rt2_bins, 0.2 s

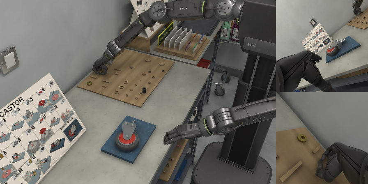R 266 -792 17, 0 0 -100, 27 -96 0, 4, tips 14 26 90, 15 49 91, 5 37 52, -8 35 47, -18 35 43. L 588 -168 117, 12 -27 -96, -41 87 -29, 81, tips 13 10 103, 18 -89 104, 3 -90 105, -11 -90 102, -24 -88 86. Base. Camera 1316 101 938, -68 -41 -61, -52 85 0

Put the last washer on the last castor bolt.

0 128 129 139 128 128 132 255 128 125 130 128 131 129 128 128 129 128 128 128 128 128 128 128 128 128 128 128 128 0 128 128 128 128 128 128 128 128 128 128 128 128 128 128 128 128 128 128
